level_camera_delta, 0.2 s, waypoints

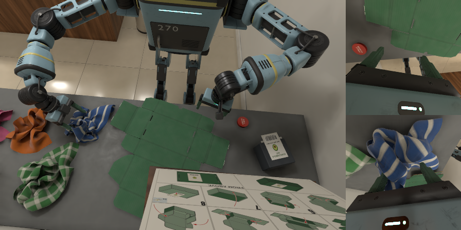R -403 823 374, 48 87 -9, 20 -1 98, 85. L 184 753 394, -7 100 4, -93 -8 36, 100. Base. Camera 896, 3 90 44, 100 -3 0

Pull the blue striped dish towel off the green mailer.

R488463507498488503500 L500500500 B500500500
